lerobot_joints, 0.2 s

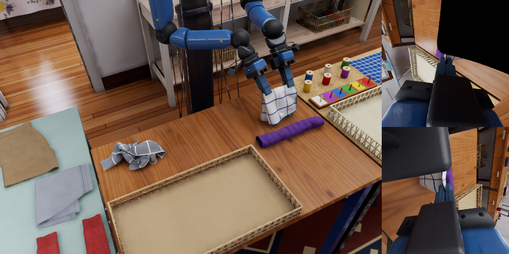R joints -41 -6 105 -18 -62 -50, 452 37 142, 64 19 -74, 76 1 65, 5. L joints -17 -17 115 -12 -60 -70, 454 140 140, 66 0 -75, -75 -1 -66, 5. Torso joints 785. Base. Camera 1200 -554 872, -67 24 -70, 40 91 -7
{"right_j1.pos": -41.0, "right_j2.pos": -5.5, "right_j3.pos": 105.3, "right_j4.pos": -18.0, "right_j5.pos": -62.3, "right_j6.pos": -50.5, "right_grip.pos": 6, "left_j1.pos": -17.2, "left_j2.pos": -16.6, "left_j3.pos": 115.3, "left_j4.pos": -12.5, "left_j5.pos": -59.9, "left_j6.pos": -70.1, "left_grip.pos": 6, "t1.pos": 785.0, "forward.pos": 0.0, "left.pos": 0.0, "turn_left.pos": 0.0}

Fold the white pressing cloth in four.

{"right_j1.pos": -42.6, "right_j2.pos": -7.0, "right_j3.pos": 104.8, "right_j4.pos": -20.0, "right_j5.pos": -60.7, "right_j6.pos": -48.0, "right_grip.pos": 7, "left_j1.pos": -18.0, "left_j2.pos": -18.9, "left_j3.pos": 114.8, "left_j4.pos": -13.8, "left_j5.pos": -56.4, "left_j6.pos": -68.1, "left_grip.pos": 2, "t1.pos": 785.0, "forward.pos": 0.0, "left.pos": 0.0, "turn_left.pos": 0.0}
